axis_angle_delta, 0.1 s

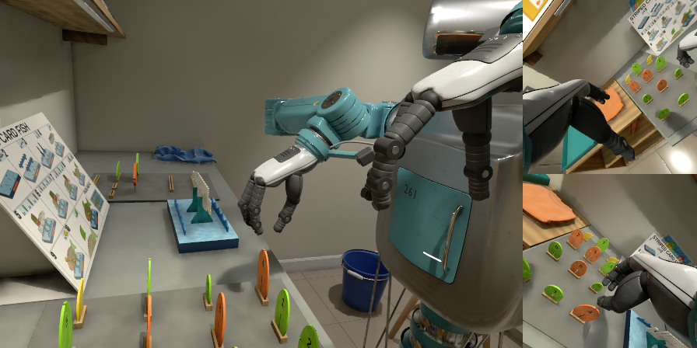R 511 41 168, 7 0 -100, 100 3 7, 22, tips 15 29 125, 24 65 126, 7 65 125. L 450 289 317, 0 0 -100, -100 0 0, 96, tips 15 12 123, 21 -106 124, 4 -106 125. Base. Camera 686 514 399, -30 -91 -28, -95 28 9

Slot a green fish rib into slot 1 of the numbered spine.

right position: -0.9 4.5 -2.4; rotation: 0.41 0.79 -0.46 0.4; thumb: 0.0 0.0 0.0; index: 0.0 0.0 0.0; middle: 0.0 -0.1 0.0
left position: 0.0 0.0 0.0; rotation: -0.97 -0.17 -0.20 0.1
base: 0.0 0.0 0.0
